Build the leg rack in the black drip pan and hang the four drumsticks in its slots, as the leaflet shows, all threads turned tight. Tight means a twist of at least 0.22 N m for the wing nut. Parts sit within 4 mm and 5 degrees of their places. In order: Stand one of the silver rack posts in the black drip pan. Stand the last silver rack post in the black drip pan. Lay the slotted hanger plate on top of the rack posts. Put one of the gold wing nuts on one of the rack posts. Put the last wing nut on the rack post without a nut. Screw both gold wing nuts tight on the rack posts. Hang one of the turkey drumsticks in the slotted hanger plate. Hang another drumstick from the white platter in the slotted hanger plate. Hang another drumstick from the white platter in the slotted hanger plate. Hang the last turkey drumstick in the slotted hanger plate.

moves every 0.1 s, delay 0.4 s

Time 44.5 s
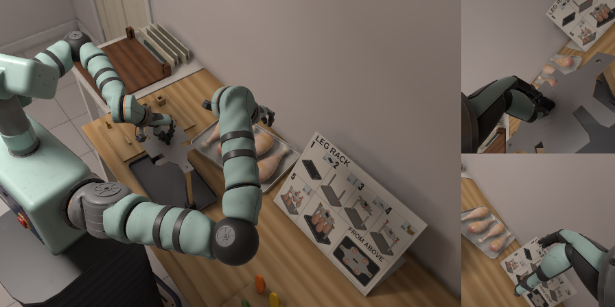C550 R513702438500600500567500575081t513490603i518589604m503590605e499679349 L447751478501600504419503442007t512471604i520451605m505451605e382698522

L500500501
L501501502
L500502501
L499502500
L499501499
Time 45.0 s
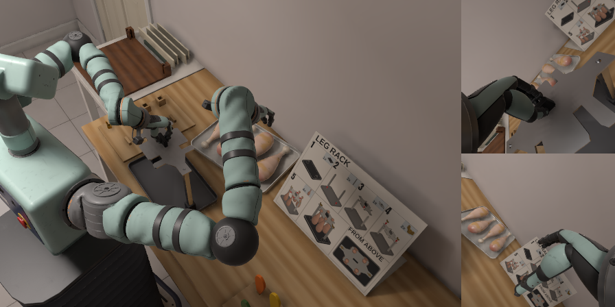C550 R513702438500600500567500575081t513490603i518589604m503590605e499679349 L445753477501600504419503442007t512471604i520451605m505451605e382699522

hold
L498498500
hold
L498499500i499508497
Lt501488496i500503499m500505497
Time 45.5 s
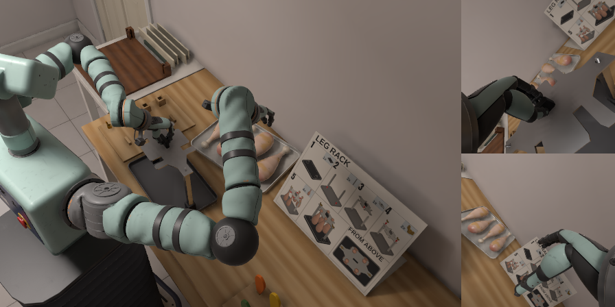C550 R513702438500600500567500575081t513490603i518589604m503590605e499679349 L446754477501600504419503442007t512471604i520451605m505451605e382700521

Lt500502501i501490502m500496501
Lt500521503i501475503m500481503
Lt499533501i499469501m500469502
Lt501534498i499470497m498466500
Lt501524496i497483496
Li498490497m498488498
Lm499495498
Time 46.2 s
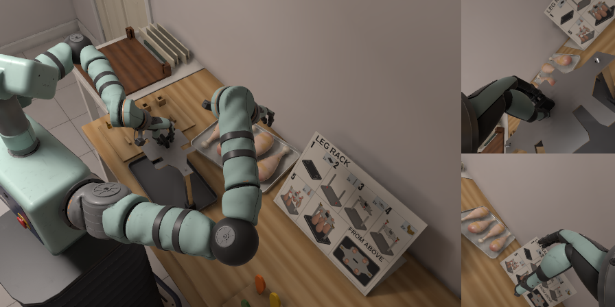C550 R513702438500600500567500575081t513490603i518589604m503590605e499679349 L446754477501600504419503442042t512487607i521430609m505435608e382700521

hold
Lt500499500i500504501m500501499
L499495500t500493501i500510501m500507500
L499490500t500488501i500514501m500512500
L498483500501501499500t500485501i500512500m500513500
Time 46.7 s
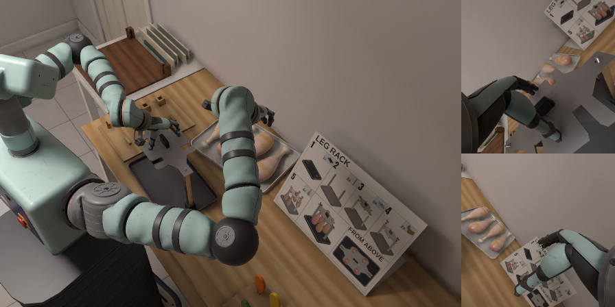C550 R513702438500600500567500575081t513490603i518589604m503590605e499679349 L446754477501600504419503442081t513510603i518411604m503411605e382700521

L497477500501502499500t500487500i500511500m500512500
L491480504500508500500t500488500i500511500m500512500
L483487511499517500500t500488500i500511500m500512500
L476495517498524500500t500488500m500512500
L471500520497529500500t500496500i500506500m500505500
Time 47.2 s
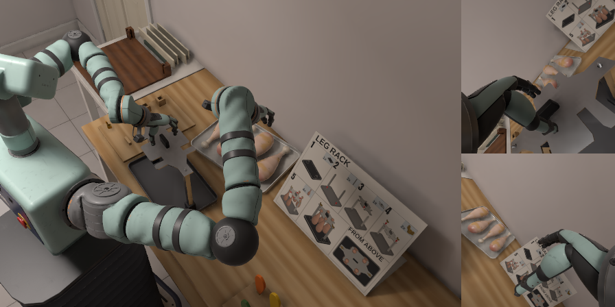C550 R513702438500600500567500575081t513490603i518589604m503590605e499679349 L446748477502600504418504443056t513495605i518428606m503425605e381695522

L470502520497531500500t500497500m500505500
L470502520498531500500t500500499m500501500
L471502520498532500500t500494499i500505499m500503500
L472501520498532501500t500498500i500501500m500501500
L472501520498531501500t500495499i500504499m500502499
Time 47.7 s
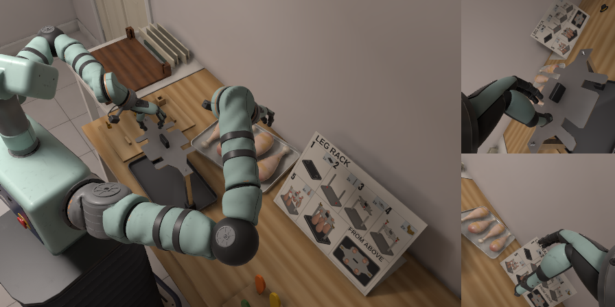C550 R512702438500600500566500575081t513490603i518589604m503590605e499679349 L432746487502600499400502491031t513483605i518440606m503439605e353701531

L472502520498531501500t500500501i500498500m500501500
L473502520498532502500e483506496
L473503520498532503500m500500501
L475505520498532503500t500501500
L478507520498532503500
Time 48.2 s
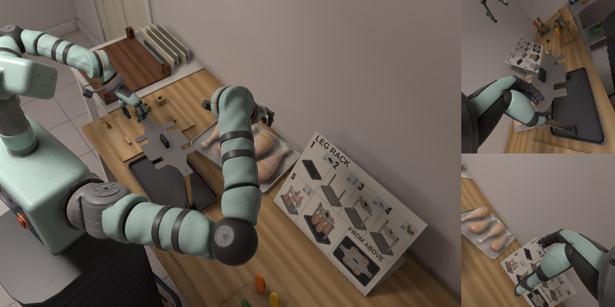C550 R513702438500600500567500575081t513490603i518589604m503590605e499679349 L418747497500600496410502543024t513479604i518443605m503441605e328699530

L483510520498533503500
L488514521499533503500
L492517522500532503500
L495520523500532503500
L497522524501532504500
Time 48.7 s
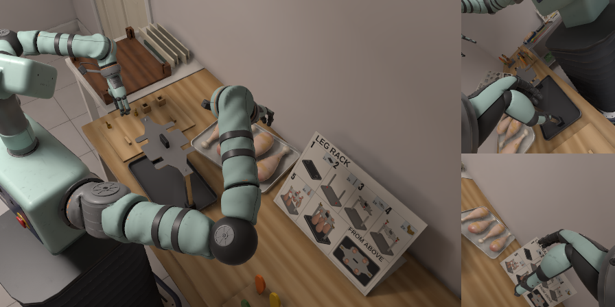C550 R513702438500600500567500575081t513490603i518589604m503590605e499679349 L406751509493600494450502587027t513480605i518441605m503441606e327703530

L499522523502533504500
L499523523502533503500
L498523524502533503500
L498522524503532503500
L499522523503532502500
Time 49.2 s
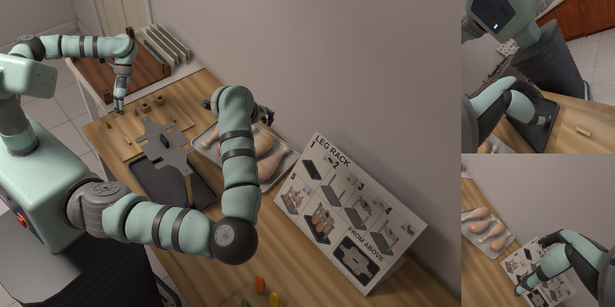C550 R513702438500600500567500575081t513490603i518589604m503590605e499679349 L403762522487599500508502600027t513481605i518441605m503441606e344709531

L499522523503533502500e526507495
L498523524503533502500e523505495
L498522524504533502500e517508494
L498521524504533502500e511512493
L498522524504532501500e505520493
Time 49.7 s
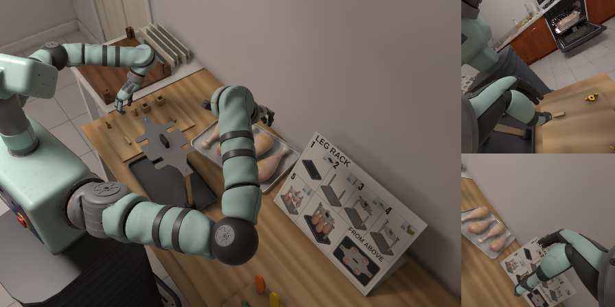C550 R513702438500600500567500575081t513490603i518589604m503590605e499679349 L403776536486599510563501578027t513481605i518441605m503441606e359714529

L497522524504532501500
L497522524504532501500
L498521523504532500500
L498516518504526500500
L499511512503518500500
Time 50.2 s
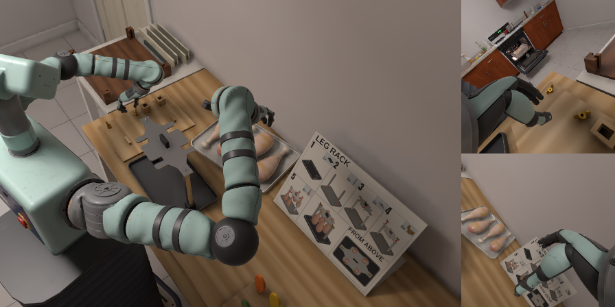C550 R513702438500600500567500575081t513490603i518589604m503590605e499679349 L402789550494598521596500529027t513481605i518441605m503441606e363722525

L500505506502510500500
hold
hold
hold
L500502501t500499500m500501500
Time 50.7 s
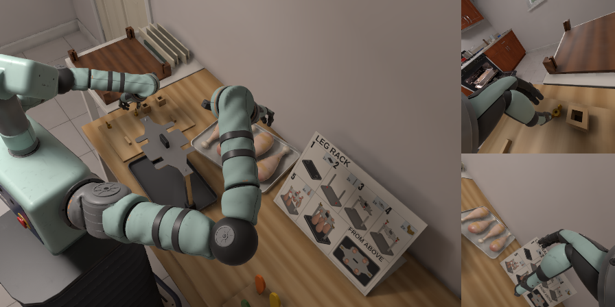C550 R513702438500600500567500575081t513490603i518589604m503590605e499679349 L401797559503597525599499489027t513481605i518441605m503441606e358732523

L500507502t500494499i500503500m500503499
L500512503t500498500i500502500m500501500
L500515505t500495499i500502499m500502499
L500515504t500501500i499500500m500499500
L500513503m500499500
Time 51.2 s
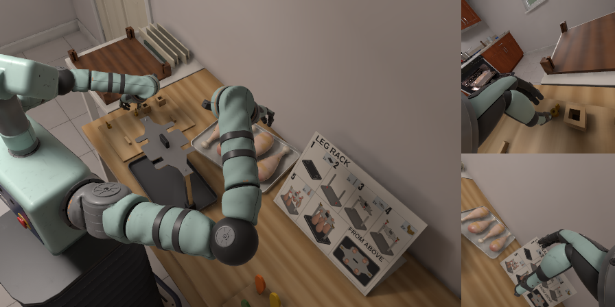C550 R513702438500600500567500575081t513490603i518589604m503590605e499679349 L402799560503597526599500489025t513479604i518441605m503442605e359733522

L499510503i500500501m500499501
L499506501
L499502500501499500500m500501500
hold
L499499500500500500500
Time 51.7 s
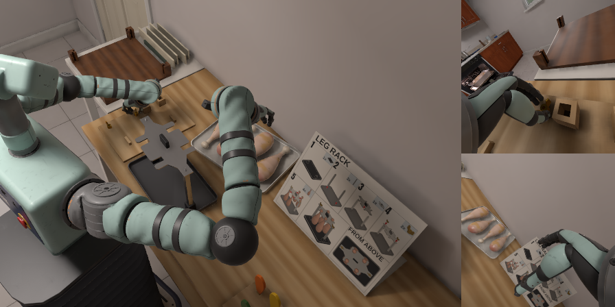C550 R513702438500600500567500575081t513490603i518589604m503590605e499679349 L402807562503597526599500489023t513478604i517443605m503442605e363737519

Lt500498501i500504500m500503500
Lt500496500i500506500m500505500
Lt500495500i500506500m500505500
Lt500495500i500506500m500505500
Lt500496500i500506500m500505500
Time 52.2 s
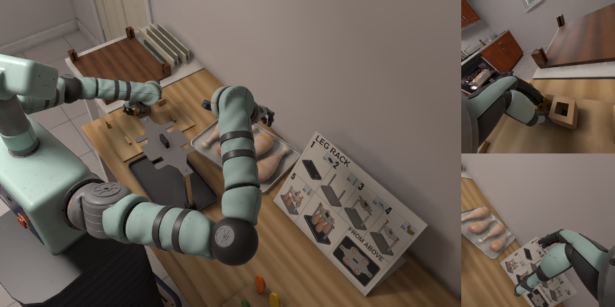C550 R513702438500600500567500575081t513490603i518589604m503590605e499679349 L402808563503596526599500489022t513478604i518444606m503444605e364737518

Lt500496500i500506500m500505500
Lt500499499i500504499m500501499
Lt500492498i499505498m500502499
Lt501486495i499507497m500503498
Lt502482494i499508496m500505498
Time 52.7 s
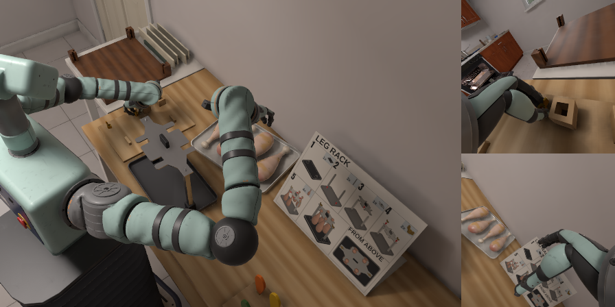C550 R513702438500600500567500575081t513490603i518589604m503590605e499679349 L402808562503596526599500489010t513474605i518452606m503450606e364737518

Lt502484494
Lt501485495i500509496m501507497
hold
hold
L499494499i499508497
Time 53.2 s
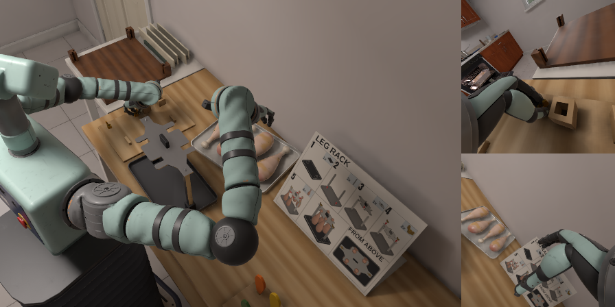C550 R513702438500600500567500575081t513490603i518589604m503590605e499679349 L402808562503596526599500489005t513470604i517455605m503450605e364737518

L498489499
L498482498500501500500
L500475494500503500500
L505468484500509500500
L510464472499514500500
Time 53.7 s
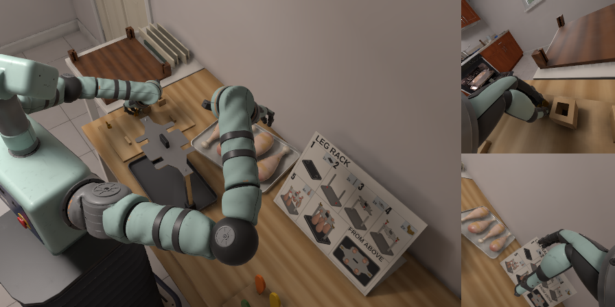C550 R513702438500600500567500575081t513490603i518589604m503590605e499679349 L402806562503596526599500489005t513470604i518455605m504450605e363736519

L513461464499519501500
L516459460500522501500e496473512
L517459458500523500500e504463512
L517460457499523500500e511458510
L517459457499522501500e515459507
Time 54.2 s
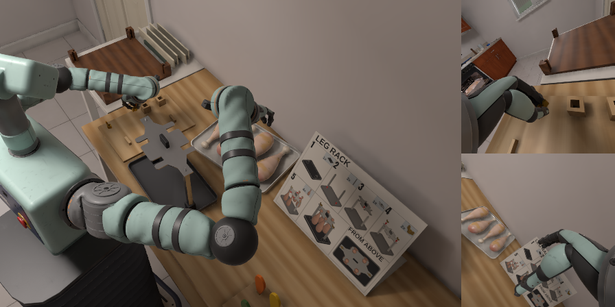C550 R513702438500600500567500575081t513490603i518589604m503590605e499679349 L406789551508597525595500469005t513470604i518455605m504450605e355729525

L516459458499522501500e519460503
L517459458499523501500e520460500
L517460458499523500500
L516463460499521500500
L514467463499520500500
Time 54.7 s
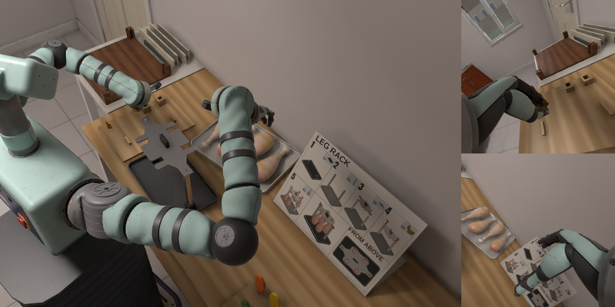C550 R513702438500600500567500575081t513490603i518589604m503590605e499679349 L416767528518596520573500432005t513470604i518455605m504450605e360707530

L511478471499516500500
L508490481500511500500
L504499490500506500500
L500503496
L499502499
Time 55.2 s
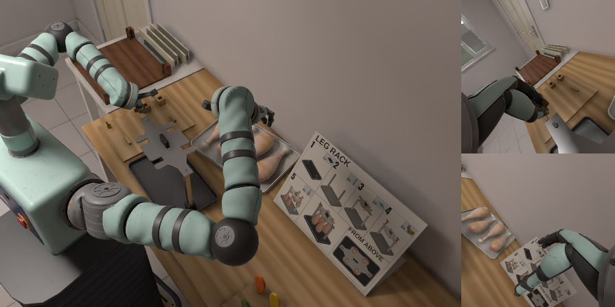C550 R513702438500600500567500575081t513490603i518589604m503590605e499679349 L424750507524597511542500409005t513470604i518455605m504450605e370693527

hold
hold
hold
L499499500497499501500
L499499501493497503500i499507497m500508496
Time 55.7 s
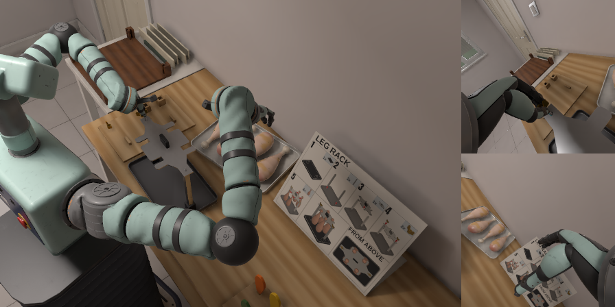C550 R513702438500600500567500575081t513490603i518589604m503590605e499679349 L426751505524597510537500407005t513470604i518455605m504450605e372694527

L500499502488494505500
L500499502485492506500
L499499502487493505500
L499498501491495503500
L499498500
L499499500499500500500
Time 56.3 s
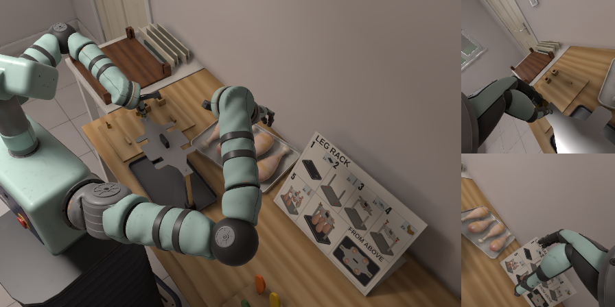C550 R513702438500600500567500575081t513490603i518589604m503590605e499679349 L426751505517598495545488412005t513470604i518455605m504450605e370695527

hold
L498498500500500500500
hold
L499499500501500500500
L501500498505503501500
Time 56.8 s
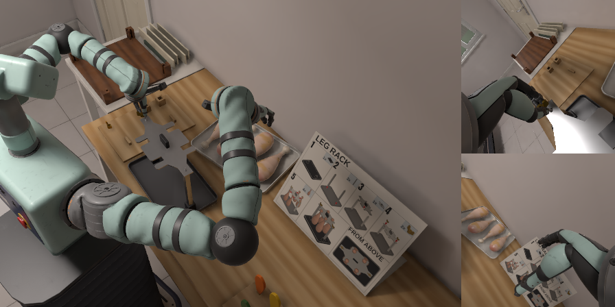C550 R513702438500600500567500575081t513490603i518589604m503590605e499679349 L426751505514598488549482415005t513470604i518455605m504450605e369695527

L503501497510505501500
L504501497512506501500
L503501497512506502500
L501501497507504501500
L499500499
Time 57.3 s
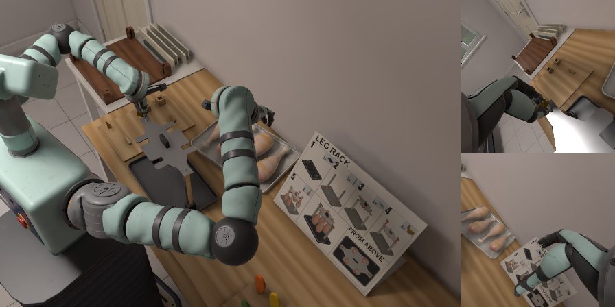C550 R513702438500600500567500575081t513490603i518589604m503590605e499679349 L427751505513599493547487413005t513470604i518455605m504450605e373694526

L497501501
L496502502
L497502501
hold
L499501499
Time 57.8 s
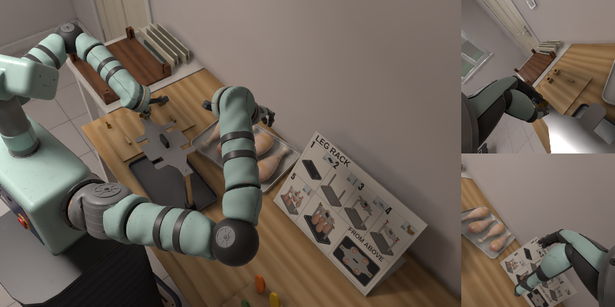C550 R513702438500600500567500575081t513490603i518589604m503590605e499679349 L428753504511599505541500409005t513470604i518455605m504450605e377693524

L499502499
L499503500i499506498
L499503500
L498501500
hold
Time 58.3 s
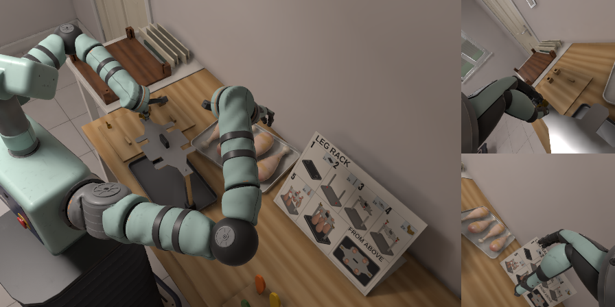C550 R513702438500600500567500575081t513490603i518589604m503590605e499679349 L428754504511599505541500409005t513471604i518455605m504450605e376694524

hold
hold
Lt500489496i500505498m500506498
Lt500496499i500502499m500502499
Lt500501500i500499500m500499500
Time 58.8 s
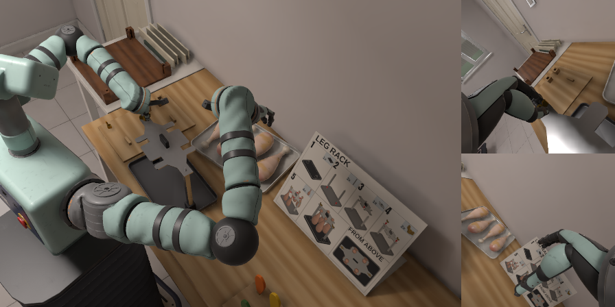C550 R513702438500600500567500575081t513490603i518589604m503590605e499679349 L428755505511599505541500409005t513470604i517455605m504450605e377695524

Lt500501500i500499500
Lt500501500i500498500m500498500
Lt500502500i500497500m500498500
Lt500505500i500492500m500494500
Lt500506500i500490500
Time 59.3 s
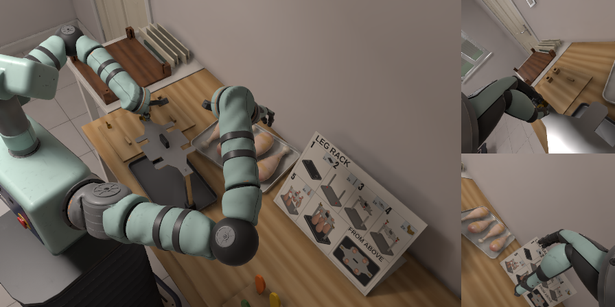C550 R513702438500600500567500575081t513490603i518589604m503590605e499679349 L428755505511599505541500409009t513472604i517454605m503449605e376695524

Lm500497500
Lt500502500m500499500
hold
L499495500501500500500
L498490500
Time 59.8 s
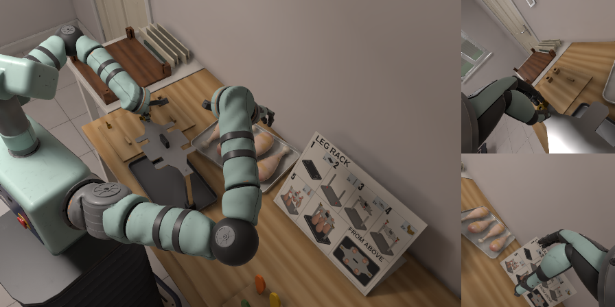C550 R513702438500600500567500575081t513490603i518589604m503590605e499679349 L428755505511599505541500409022t513478604i517444605m503443605e377695524

L496483501500498500500
L493480504500495500500t500502500i500498500m500498500
L484486511500488500500
L475495518499480501500
L470505523498474501500
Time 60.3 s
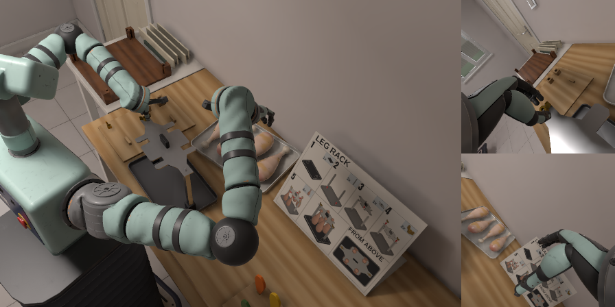C550 R513702438500600500567500575081t513490603i518589604m503590605e499679349 L428751505511599506542500409023t513479604i517443605m503443605e376691524

L468512525499471501500
L469518524499470501500
L471523522498470501500
L472528521498470501500
L472531521498470501500
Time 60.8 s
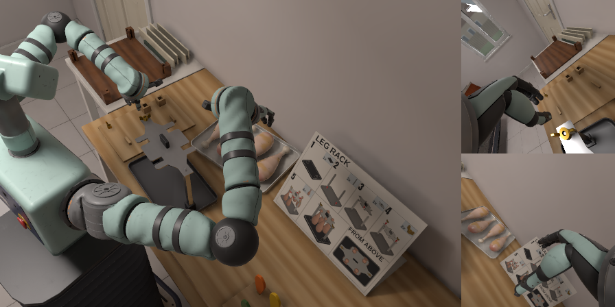C550 R513702438500600500567500575081t513490603i518589604m503590605e499679349 L415751515507599508574500432027t513480604i517441605m503441605e368684527

L473532521498470501500
L473533520498470500500
L473533520499470500500
L473532520499470500500
L473532520498471499500
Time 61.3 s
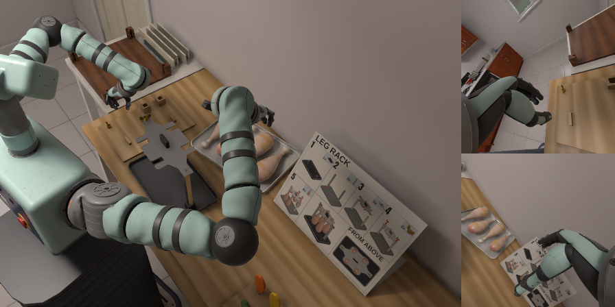C550 R513702438500600500567500575081t513490603i518589604m503590605e499679349 L400767527501600506599500484027t513480604i517441605m503441605e358693530

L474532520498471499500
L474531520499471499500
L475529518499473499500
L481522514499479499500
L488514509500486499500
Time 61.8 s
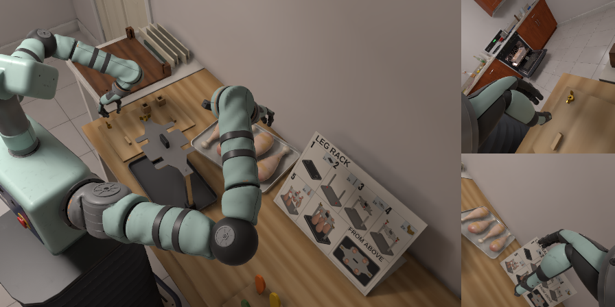C550 R513702438500600500567500575081t513490603i518589604m503590605e499679349 L386786539499600502591500541027t513480604i517441605m503441605e349705531

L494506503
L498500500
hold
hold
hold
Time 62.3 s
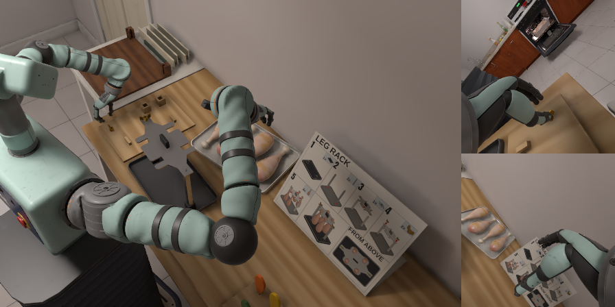C550 R513702438500600500567500575081t513490603i518589604m503590605e499679349 L377797546500600500572500569027t513480604i517441605m503441605e344713531

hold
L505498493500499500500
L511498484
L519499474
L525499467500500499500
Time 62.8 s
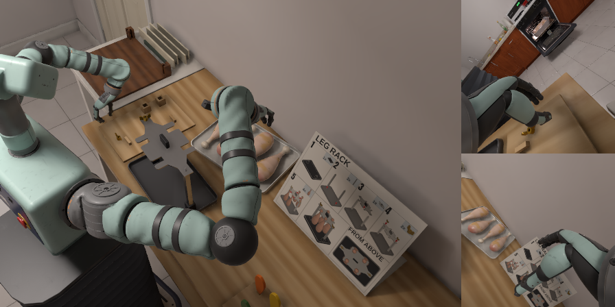C550 R513702438500600500567500575081t513490603i518589604m503590605e499679349 L377797545500600500572500569027t513480604i517441605m503441605e344713530

L522499471
L514499481
L506499490499499500500
hold
hold
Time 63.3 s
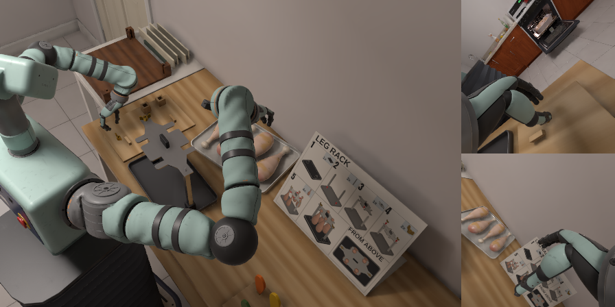C550 R513702438500600500567500575081t513490603i518589604m503590605e499679349 L387797533500600501572499570027t513480604i517441605m503441605e349713530

hold
L499502500
L499507500
L500512499
L500516499
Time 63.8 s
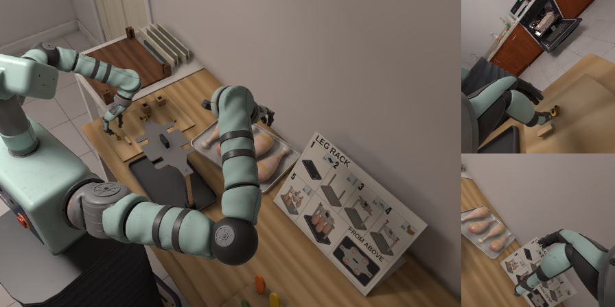C550 R513702438500600500567500575081t513490603i518589604m503590605e499679349 L389797530500600500571500570027t513480604i517441605m503441605e350714530

L499516500
L499514499
L499510499
L499507499
hold
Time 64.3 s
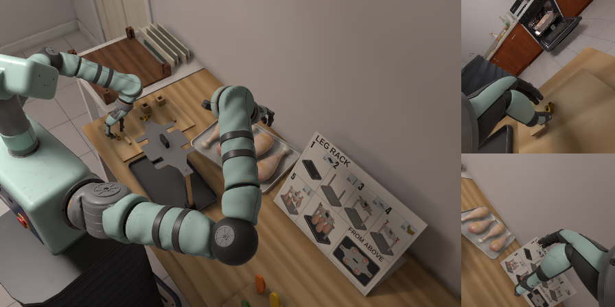C550 R513702438500600500567500575081t513490603i518589604m503590605e499679349 L389805530500600500571500570027t513480604i517441605m503441605e352719529

hold
Lt500497500i500502500m500503500
L499499500t500495500i500504500m500505500
Lt500495500m500505500
Lt500495500i500504500m500505500
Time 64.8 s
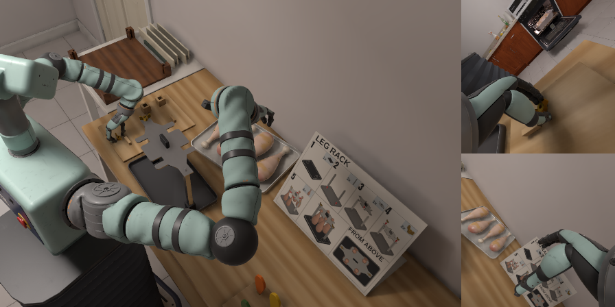C550 R513702438500600500567500575081t513490603i518589604m503590605e499679349 L389809530500600500571500570027t513480604i517441605m503441605e353722528

Lt500496500i500504500m500505500
Lt500496500i500504500m500505500
Lt500496500i500504500m500505500
Lt499500500i500504500m500501500
Li500504500
Li500504500
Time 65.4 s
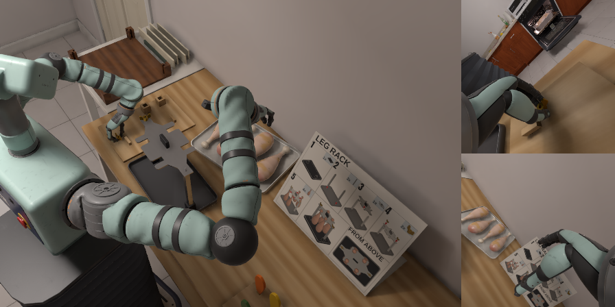C550 R513702438500600500567500575081t513490603i518589604m503590605e499679349 L389809530500600500571500570013t513474604i517447605m503449605e353722528

Li500505500
Lt500498500i500501500m500501500
Lt501492498i500502499m500503499
Lt501490497i500503498
Lt501489497i500504498m500504498
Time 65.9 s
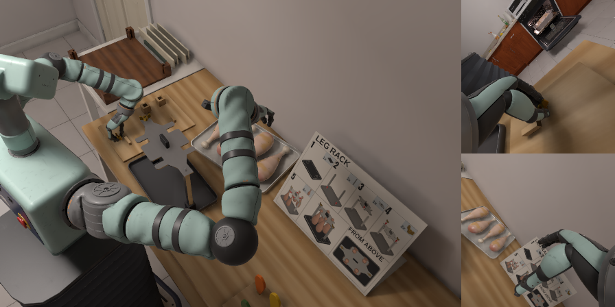C550 R513702438500600500567500575081t513490603i518589604m503590605e499679349 L389809530500600500571500570011t512474605i517452605m503450606e353722528

Lt501490497i500505498m501505498
Lt501490497i500505498
Li499506498m501506497
Lt500490497
L499498500i499505498
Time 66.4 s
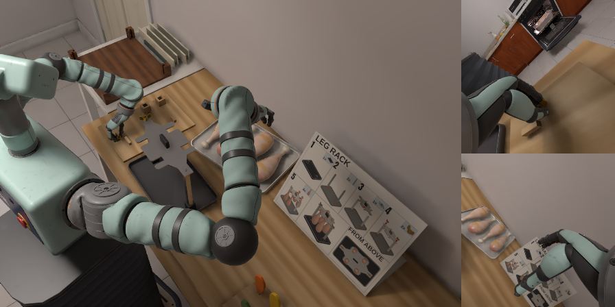C550 R513702438500600500567500575081t513490603i518589604m503590605e499679349 L389809530500600500571500570007t513471604i518454605m503450606e353722528

L499494500
L499489499500499500500
L500482497500498500500
L501475494500496500500t500488496
L505469483500490500500
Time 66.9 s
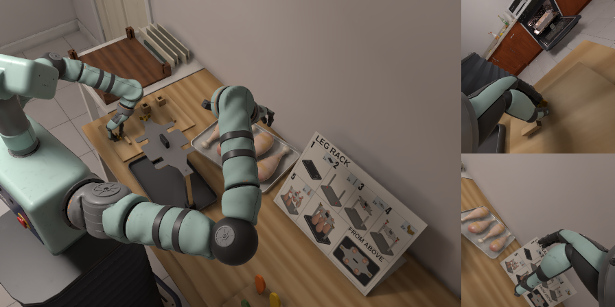C550 R513702438500600500567500575081t513490603i518589604m503590605e499679349 L389808530500600500571500570006t513471604i517454604m504450605e352721528

L510464472500483500500t501487496i500506498m500507498e493475506
L514462463500478500500t501485495i500507497m500507497
L516460458499475500500
L517459456499473500500i499508497m500509496
L517460455499473500500t501485494
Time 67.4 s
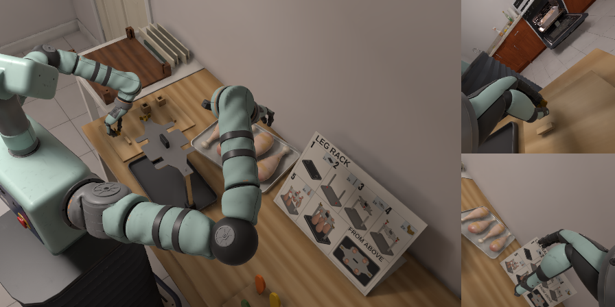C550 R513702438500600500567500575081t513490603i518589604m503590605e499679349 L391796525500600501562499578006t513471604i517454604m504450605e348711531

L517460455499473500500
L517460456499473499500e493478500
L518461456498474499500e500478499
L520462457498475500500
L524467459499478500500
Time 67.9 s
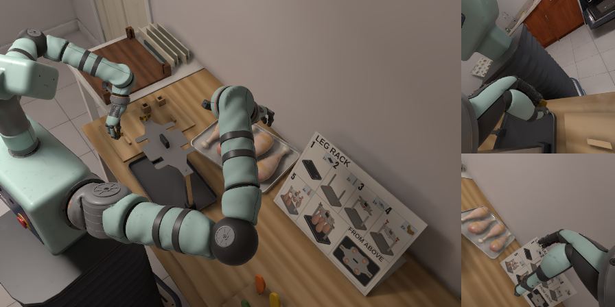C550 R513702438500600500567500575081t513490603i518589604m503590605e499679349 L400775502500600502519498598005t513470604i517455605m503451606e342699532

L530472462499482499500
L537477465499486499500
L543482468499490499500e547488492
L549487471499495499500e553491488
L553491474499498499500t500486495e555497484
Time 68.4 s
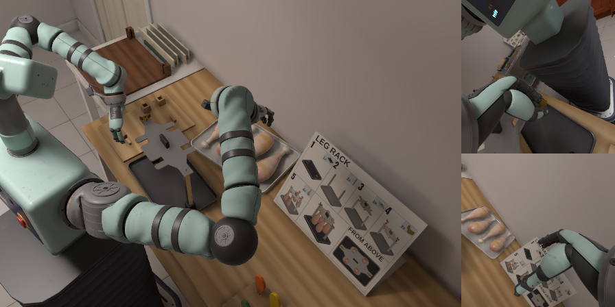C550 R513702438500600500567500575081t513490603i518589604m503590605e499679349 L412755479500600501475499597005t513470604i517454605m503451606e348688531

L554493474
L555494475
L552495476
L548497478
L537502483e532507476
